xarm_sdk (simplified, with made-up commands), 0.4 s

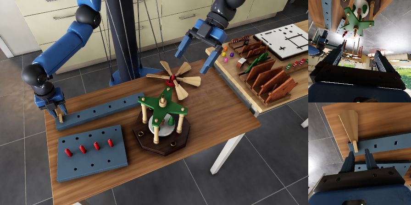R 206 -664 806, 0 1 -100, 43 90 1, 33. L 592 -310 1075, -6 -69 -72, 100 -9 0, 94. Base. Camera 836 -761 1512, -41 45 -79, 75 66 -1
right.set_servo_cartesian([206.4, -664.0, 806.4, 179.6, -0.4, 154.8])
right.set_gripper_position(298)
left.set_servo_cartesian([591.6, -310.4, 1075.4, -179.8, 43.7, 85.2])
left.set_gripper_position(850)
base.move(0.0, 0.0, 0.0)

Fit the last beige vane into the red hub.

right.set_servo_cartesian([203.1, -674.1, 806.4, 180.1, -0.2, 153.8])
left.set_servo_cartesian([591.6, -309.9, 1075.5, -179.8, 43.7, 85.2])
base.move(-0.1, 0.0, 0.0)
